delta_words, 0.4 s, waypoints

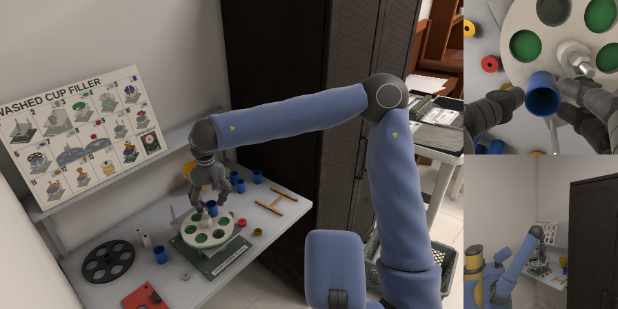R -135 693 789, -3 100 8, -95 -1 -31, 34, tips 0 -29 177, 15 27 178, -15 29 179. Base. Camera 838, -5 54 84, 100 10 0

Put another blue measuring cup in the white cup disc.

R right 22 up 26 away 36 tipnear 1 cw 4 open 10t500495500i500506500m500505500 B500500500
